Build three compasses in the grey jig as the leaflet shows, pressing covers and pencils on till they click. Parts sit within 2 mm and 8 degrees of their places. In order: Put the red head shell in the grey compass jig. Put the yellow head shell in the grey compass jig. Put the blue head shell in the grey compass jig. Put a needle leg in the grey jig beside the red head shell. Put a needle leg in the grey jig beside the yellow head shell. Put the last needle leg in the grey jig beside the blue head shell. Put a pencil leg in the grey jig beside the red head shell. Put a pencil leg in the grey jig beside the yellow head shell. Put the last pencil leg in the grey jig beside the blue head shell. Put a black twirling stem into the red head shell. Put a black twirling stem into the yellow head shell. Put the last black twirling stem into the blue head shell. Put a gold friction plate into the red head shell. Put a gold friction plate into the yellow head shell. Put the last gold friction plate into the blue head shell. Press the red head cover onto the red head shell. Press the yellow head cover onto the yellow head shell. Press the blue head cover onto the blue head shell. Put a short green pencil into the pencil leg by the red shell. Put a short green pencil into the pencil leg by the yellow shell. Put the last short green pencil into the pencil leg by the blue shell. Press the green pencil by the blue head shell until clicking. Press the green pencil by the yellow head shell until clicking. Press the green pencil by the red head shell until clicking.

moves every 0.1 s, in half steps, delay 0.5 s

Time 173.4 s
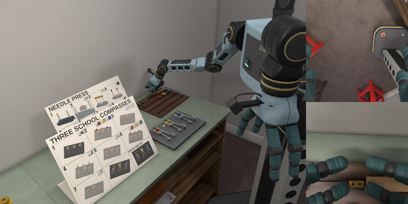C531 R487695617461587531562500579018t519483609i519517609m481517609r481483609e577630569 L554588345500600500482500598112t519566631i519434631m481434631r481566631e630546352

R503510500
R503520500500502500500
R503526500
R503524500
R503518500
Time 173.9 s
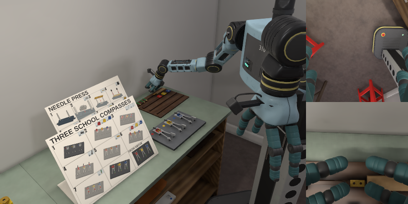C531 R487695617461587531562500579018t519483609i519517609m481517609r481483609e577630569 L554588345500600500482500598112t519566631i519434631m481434631r481566631e630546352

R503512500
hold
hold
hold
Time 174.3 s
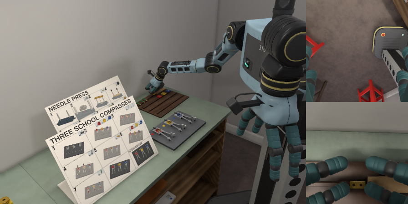C531 R487698617461587531562500578018t519483609i519517609m481517609r481483609e576631568 L554588345500600500482500598112t519566631i519434631m481434631r481566631e630546352

R500502500t500505500i500495500m500495500r500505500
hold
Rt500505500i500495500
Rt500505500i500495500m500501500r500504501
R500502500t500505500i500495500r500500501
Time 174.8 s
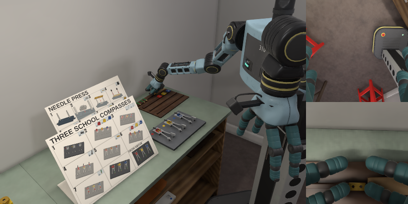C531 R487700617461587531562500578018t519483609i519517609m481517609r481483609e575631567 L554588345500600500482500598112t519566631i519434631m481434631r481566631e630546352

Rt500505500i500495500r500499500
Rt500505500i500495500
Rt500501500i500499500m500499500r500500501
Rt500500499i500499499m500497499r500503500
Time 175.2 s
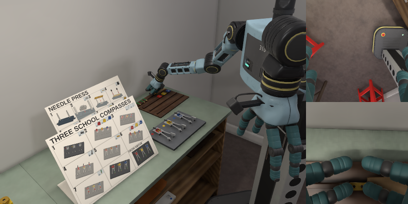C531 R488700617461587531562500578008t519488609i519512609m481515610r481487609e575631567 L555588345500600500482500598112t519566631i519434631m481434631r481566631e629546352

R503496500i500499498r500503499
R503488500t500502499i500498498m500496499r500504499
R503478500t500502499
R503468497i500498499m500496498
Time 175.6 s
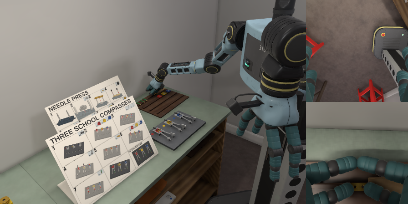C531 R487700617461587531562500578000t519494609i519507609m481516609r481488608e574631567 L554588345500600500482500598112t519566631i519434631m481434631r481566631e629546352

R508466488
R512470483
R510480484
hold
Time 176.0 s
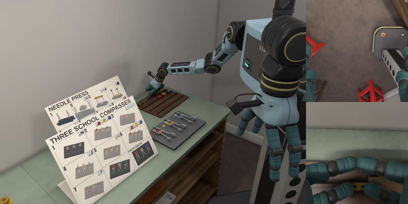C531 R487699617461587531562500578000t519494609i519507608m481516610r481488609e575631567 L554588345500600500482500598112t519566631i519434631m481434631r481566631e629546352

hold
hold
hold
R503498500
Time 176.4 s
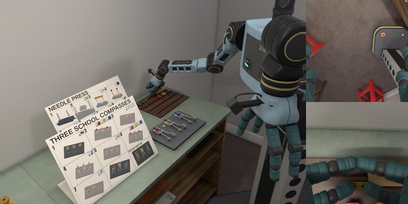C531 R488694615461587531562500578000t519494609i519507608m481516610r481488610e578631568 L554588345500600500482500598112t519566631i519434631m481434631r481566631e630546352

R506494495
R510486484
R519482464501502502500e537508501
R535482438
R547488412500502500500
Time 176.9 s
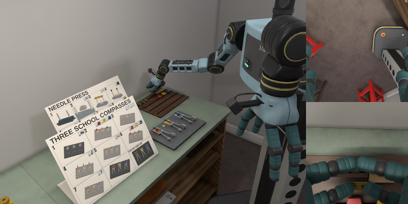C531 R489694614461587531562500578000t519494609i519507608m481516610r481488610e580632568 L554588345500600500482500598112t519566631i519434631m481434631r481566631e629546352

R559492392
R565496380499502498500
R567498376e578522460
R567500376500504500500e574518458
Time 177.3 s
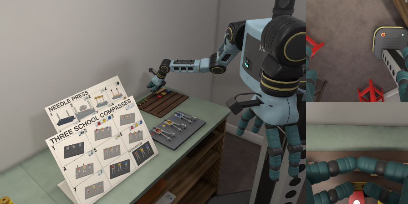C531 R490692611461587531563500578000t519494609i519507608m481516610r481488610e582632568 L554588345500600500482500598112t519566631i519434631m481434631r481566631e629546352

R567500376
R568500375
R568500375497502500500e564512448
R567502376e561508448
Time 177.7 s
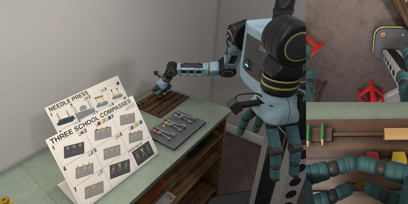C531 R499690594461586532563500577000t519494609i519507608m481516610r481489610e594636564 L554588345500600500482500598112t519566631i519434631m481434631r481566631e629546352

R565504380499504498500e555504447
R561506388e549502450
R553510403e540502454
R541514423e532500463
